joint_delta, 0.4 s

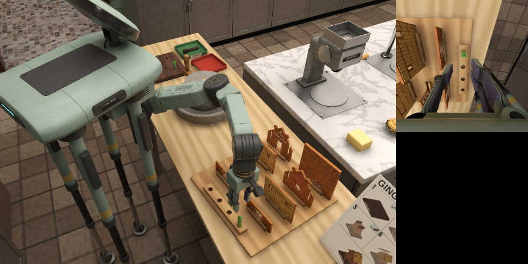R joints 62 113 88 70 68 99 -28, 125 -585 153, -2 1 -100, -96 28 2, 40. Torso joints 618. Base. Camera -392 -930 1045, 51 51 -69, 67 -74 -5

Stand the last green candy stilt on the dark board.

R519476526501525472494500 B500500500
